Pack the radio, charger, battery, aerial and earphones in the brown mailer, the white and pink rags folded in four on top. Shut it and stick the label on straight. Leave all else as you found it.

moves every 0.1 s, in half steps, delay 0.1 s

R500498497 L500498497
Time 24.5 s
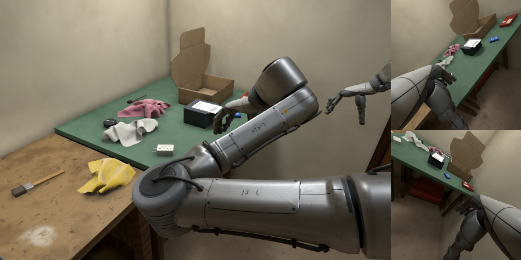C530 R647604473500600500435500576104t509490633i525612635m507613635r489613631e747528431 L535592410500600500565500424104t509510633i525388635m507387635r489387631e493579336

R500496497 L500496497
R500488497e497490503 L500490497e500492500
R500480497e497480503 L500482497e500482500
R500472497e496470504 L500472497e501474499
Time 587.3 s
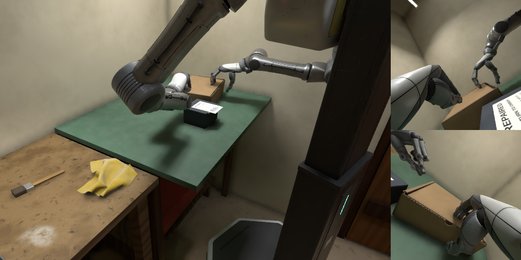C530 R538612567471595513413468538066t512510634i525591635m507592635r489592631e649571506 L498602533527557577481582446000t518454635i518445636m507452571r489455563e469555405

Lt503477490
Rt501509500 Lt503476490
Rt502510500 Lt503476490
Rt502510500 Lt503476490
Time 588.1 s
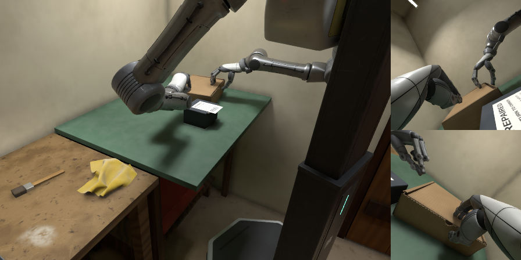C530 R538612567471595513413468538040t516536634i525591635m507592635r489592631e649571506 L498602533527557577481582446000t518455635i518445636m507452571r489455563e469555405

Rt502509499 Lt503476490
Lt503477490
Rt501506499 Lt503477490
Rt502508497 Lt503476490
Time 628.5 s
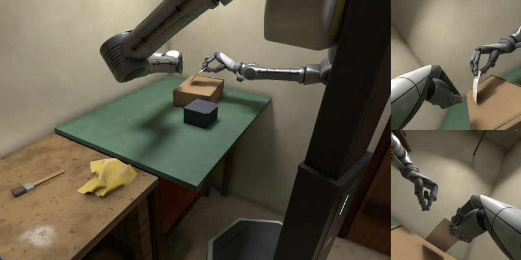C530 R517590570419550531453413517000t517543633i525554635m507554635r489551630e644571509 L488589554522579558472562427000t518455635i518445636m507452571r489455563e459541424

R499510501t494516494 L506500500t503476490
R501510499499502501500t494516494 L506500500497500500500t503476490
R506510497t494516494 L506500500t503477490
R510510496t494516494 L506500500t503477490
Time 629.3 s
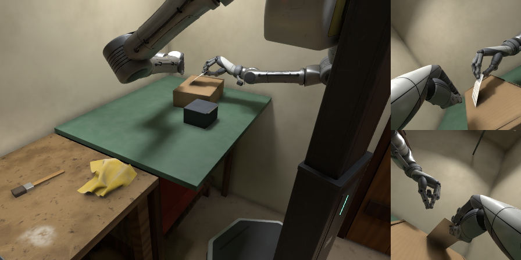C530 R519595570419550531454413518000t517543633i525554635m507554635r489551630e645571509 L490590556522579557472561426000t518454635i518445636m507452571r489455563e460543426

R510510496t494516494 L511506517t503477490
R510508496t494516494 L511508520t503476490
R508510494t494516494 L513508521t503476490
R508510494t494516494 L514508520t503476490
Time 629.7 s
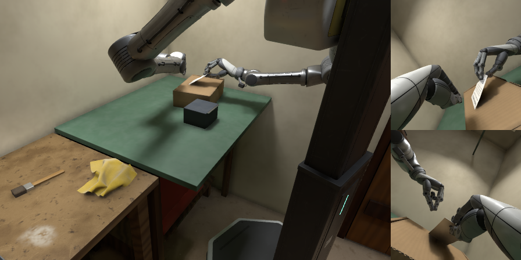C530 R521597569419550531454413518000t517543633i525554635m507554635r489551630e647571509 L492592560522579557472561426000t518454635i518445636m507452571r489455563e463543431

R507510496t494516494 L514508520t503477490
R507512496t494516494 L513508518t503477490
R507512496t494516494 L513510518t503476490
R507510496t494516494 L513512518t503476490
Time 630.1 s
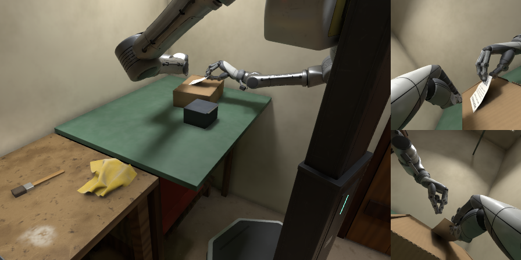C530 R522600568419550531454413518000t517543633i525554635m507554635r489551630e647570509 L495594564522579557472561426000t518455635i518445636m507452571r489455563e465544435

R506510497t494516494 L514510520t503476490
R504512496t494516494 L513510518t503477490
R504510496t494516494 L513510518t503477490
R504508496t494516494 L513512515t503476490
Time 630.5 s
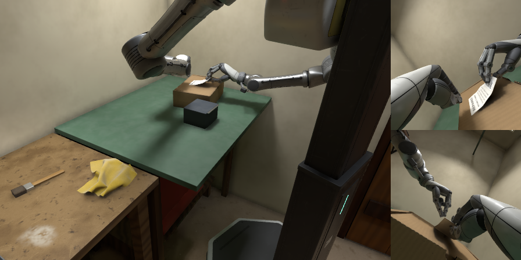C530 R523603568419550531454413518000t517543633i525554635m507554635r489551630e648570509 L498598570522579557472561426000t518455635i518445636m507452571r489455563e469544442

R503506497t494516494 L513512515t503476490
Rt494516494 L513512515t503476490
R501500499t494516494 L513510515t503477490
Rt494516494 L510508513t503477490
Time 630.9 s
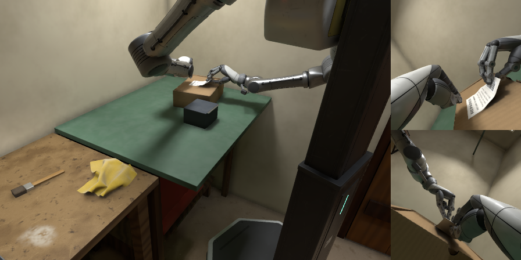C530 R524604568419550531454413518000t517543633i525554635m507554635r489551630e648570510 L501601574522579557472561426000t518454635i518445636m507452571r489455563e473545447

R500498497t494516494 L509506508t503476490
Rt494516494 L506502506t503476490
Rt494516494 Lt503476490
Rt494516494 L500498497t503477490
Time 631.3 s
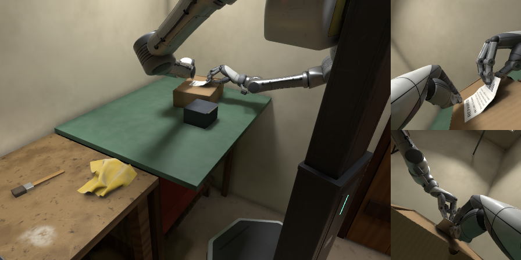C530 R524604568419550531454413518000t517543633i525554635m507554635r489551630e648570510 L502602576522579557472561426000t518454635i518445636m507452571r489455563e474544449

Rt494516494 Lt503477490
Rt494516494 Lt503476490
Rt494516494 Lt503476490
Rt494516494 Lt503476490
Rt494516494 L500498494t503477490
Rt494516494 Lt503477490
Rt494516494 Lt503476490
Rt494516494 Lt503476490
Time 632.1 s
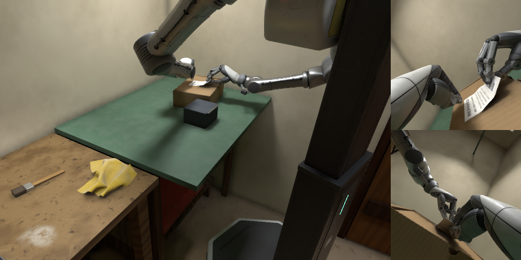C530 R524604568419550531454413518000t517543633i525554635m507554635r489551630e648570510 L502603576522579557472561426000t518454635i518445636m507452571r489455563e474544449

Rt494516494 Lt503476490
Rt494516494 Lt503477490
Rt494516494 Lt503477490
Rt494516494m499492496 Lt503476490
Rt494516494 Lt503476490
Rt494516494 Lt503476490
Rt494516494 Lt503477490
Rt494516494 Lt503477490
Rt494516494 Lt503476490
Rt494516494 Lt503476490
Rt494516494 Lt503476490
Rt494516494 L501498496t503477490
Rt494516494 L503498494t503477490
Rt494516494 L504500496t503476490
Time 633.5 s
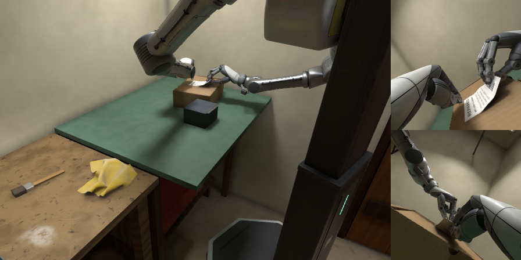C530 R524604568419550531454413518000t517543633i525554635m508554635r489551630e648570510 L502603576522579557472561426000t518455635i518445636m507452571r489455563e474545449

Rt494516494 L504500496503498500500t503476490
Rt494516494m498492495 L507502496t503476490
Rt494516494 L508502494t503477490
Rt494516494 L508502494t503477490
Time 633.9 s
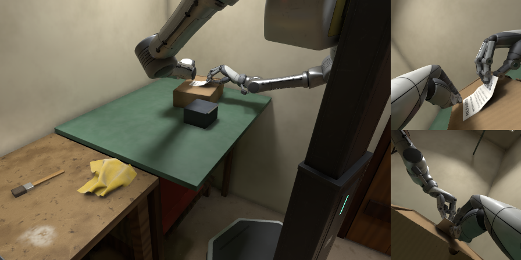C530 R524604568419550531454413518000t517543633i525554635m507554635r489551630e648570510 L502603575521579558473562426000t518454635i518445636m507452571r489455563e475547448

Rt494516494 L508504494t503476490
Rt494516494 L506504494t503476490
Rt494516494 L504502496t503476490
Rt494517494 L504504496t503477490
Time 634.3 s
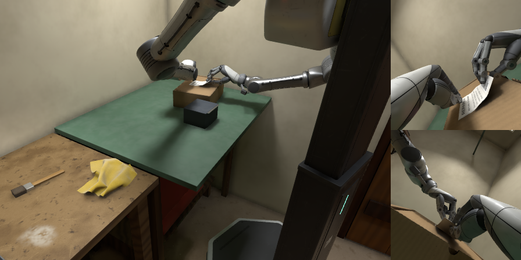C530 R524604568419550531454413518000t517542634i525554635m506554635r489551630e647570510 L504605575521579558473562426000t518454635i518445636m507452571r489455563e477548447

Rt494517494 L504504496t503477490
Rt494517494 L504504496t503476490
Rt494516493 L501506496t503476490
Rt494516493 L501506496t503476490
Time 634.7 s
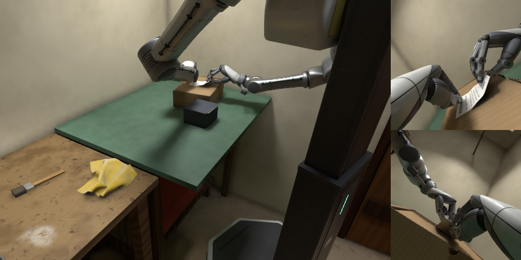C530 R524604568419550531454413518000t517543634i525554635m506554635r489551630e647570510 L505606575522579558473562426000t518455635i518445636m507452571r489455563e477549447

Rt494516493 L500504497t503477490
Rt494517494 L501504499t503477490
Rt494517494 L503504497t503477490
Rt494517494 L501506496t503475489i505525488
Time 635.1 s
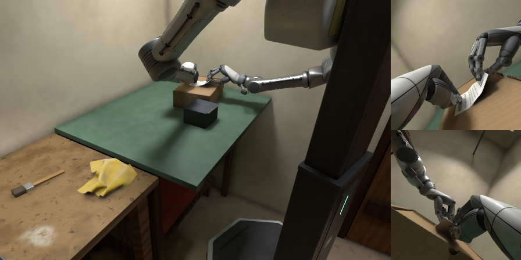C530 R524604568419550531454413518000t517542633i525554635m506554635r489551630e647570510 L505607575521579558473562426000t518454634i518444636m507452571r489455563e478548448

Rt494517494 Lt503475489i505526488
Rt494517493 L501498499t503474488i506528487
Rt494517493 Lt503475489
Rt494517493 Lt503478490i505525489
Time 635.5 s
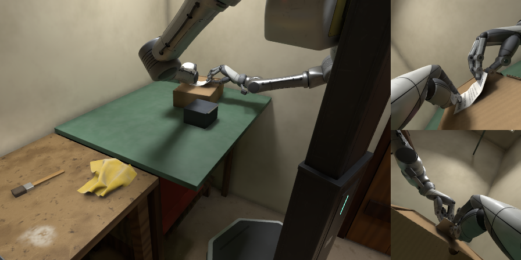C530 R524604568419550531454413518000t517543634i525554635m506554635r489551630e647570510 L505607575521579558473562426000t518453634i518444636m507452571r489455563e478548448

Rt494517493 Lt502479491i504524490
Rt494517494 Lt502479491i504523490
Rt494517494 Lt502478491i504524490
Rt494517494 Lt501488496i501514495m500501501r500500501
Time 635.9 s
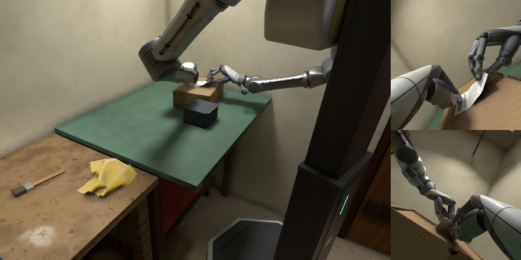C530 R524604568419550531454413518000t517543634i525554635m506554635r489551630e647570510 L505607575521579558473562426000t518454634i519444636m507452571r489455563e478548448

Rt494517493 Lt502485494i502516493m500501502
Rt494517493 Lt500501500i500501500m500501504r500501503
Rt494517493 Lt502479491i504522490m500500503
Rt495512496i498494498m500494497 Lt504469485i507534483m500499500r500500501
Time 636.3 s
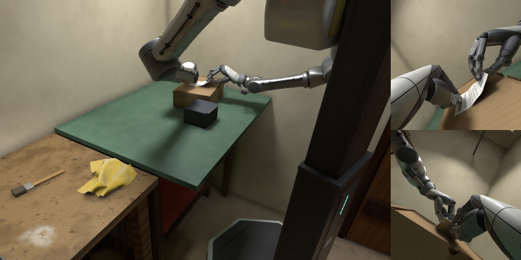C530 R524604568419550531454413518000t517543634i525554635m506554635r489551630e647570510 L505607575521579558473562426000t518454634i518442636m507453574r489456565e478548448

R500496497t499503499i499498499m500498499 Lt504467483i507535481m500500497r500499498
Rt500499500i500501500m500501500 Lt504468484m500500497r500499497
R500494500r500501500 Lt503475488i505527487m500500497
R501494499t500499500i500501500m500501500r500502500 Lt503473488i506528486
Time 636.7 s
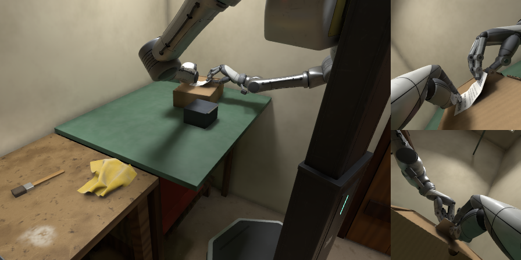C530 R524604568419550531454413518000t517541634i525555635m506555635r489551630e648570510 L505607575521579558473562426000t518453634i518444636m507453572r489455563e478548448

R501494499t500499500i500501500m500501500 Lt503473487i506529485
Rt499497500i500503500m500503500r500504500 Lt503472487i506530485
R500494497501500499500t499492500i500510500m500510500r500509501 Lt503472487r500499499
Rt498488500i500512500m500512500r500513501 Lt503470486i506532484
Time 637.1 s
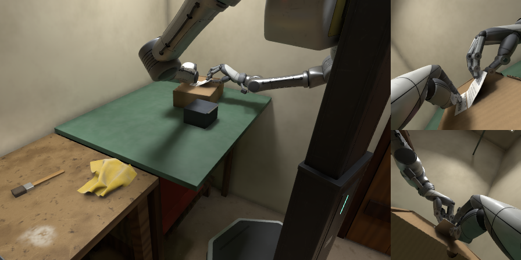C530 R524603568419550531454413518002t517539634i525557635m506557635r489554630e648570509 L505607575521579558473562426000t518453634i518444636m507452570r489455563e478548448

R504496496t498488500r500513501 Lt503472487i506530485
R507496496t499491500r500508501 Lt502477490i505527488
R511496494t499495500r500504501 Lt502481491i504523490r500501501
R516496493 Lt502480491m500500501
